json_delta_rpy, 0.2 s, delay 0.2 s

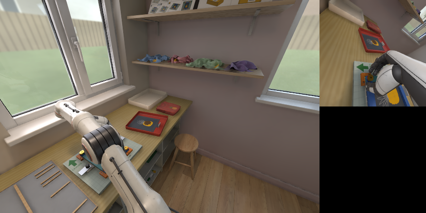R 744 -55 865, -1 0 -100, -25 -97 1, 37, tips 21 37 177, 33 95 178, 9 96 178, -14 57 90, -31 56 81. Base. Camera 9 95 1452, 64 -59 -49, -68 -73 0

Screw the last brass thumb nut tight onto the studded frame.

{"arm": {"position": {"x": 0.5, "y": -0.5, "z": -0.1}, "rotation": {"roll": -0.1, "pitch": 0.4, "yaw": 15.0}, "ring": {"ring_x": 0.0, "ring_y": 0.1, "ring_z": 0.9}}}
